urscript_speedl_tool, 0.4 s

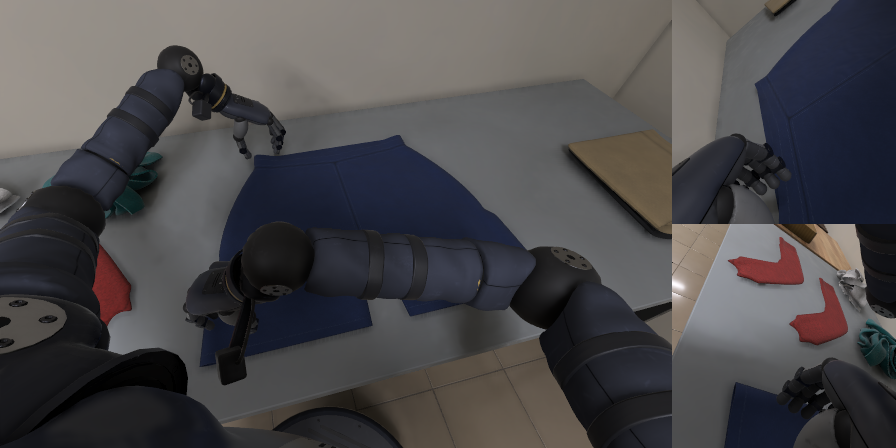R -161 466 172, 1 100 0, -98 1 18, 49, tips 15 15 124, 21 79 125, 4 79 125, -12 80 122, -27 82 109. L -170 459 574, 0 100 0, -94 0 -34, 49, tips 15 -15 125, 21 -79 125, 4 -80 125, -12 -80 122, -28 -82 109. Base. Head 22 52. Camera 1326, 0 79 62, 100 0 0

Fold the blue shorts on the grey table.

speedl(in_tool([0.030, 0.061, 0.052, -0.01, 0.02, -0.17]), a=5) # right
rq_move(122) # right
set_thumb([0.000, 0.000, 0.000]) # right
set_index([0.000, 0.000, 0.000]) # right
set_middle([0.000, 0.000, 0.000]) # right
set_ring([0.000, 0.000, 0.000]) # right
set_little([0.000, 0.000, 0.000]) # right
speedl(in_tool([-0.012, 0.004, 0.054, 0.00, 0.00, 0.02]), a=5) # left
rq_move(121) # left
set_thumb([0.000, 0.000, 0.000]) # left
set_index([0.000, 0.000, 0.000]) # left
set_middle([0.000, 0.000, 0.000]) # left
set_ring([0.000, 0.000, 0.000]) # left
set_little([0.000, 0.000, 0.000]) # left
set_base([0.000, 0.000, 0.000])
set_head([0.00, 0.00])
